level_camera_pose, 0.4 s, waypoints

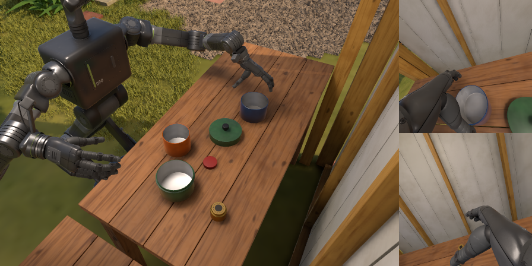R -249 554 460, 78 46 43, 56 -22 -80, 96, tips 15 -12 123, 21 106 124, 4 106 125, -13 107 122, -28 104 102. L 209 782 977, -5 98 -18, -99 -2 16, 96, tips 15 32 111, 21 -125 112, 4 -125 113, -13 -126 109, -30 -121 88. Base. Camera 1792, -2 73 68, 100 3 0
R438638365578546543556478420096t500500500i500500500m500500500r500500500l500500500 L552695494495598482401498516096t500500500i500500500m500500500r500500500l500500500 B500500500

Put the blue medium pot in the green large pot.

L556709495501600499403501522096m500499501l500499500
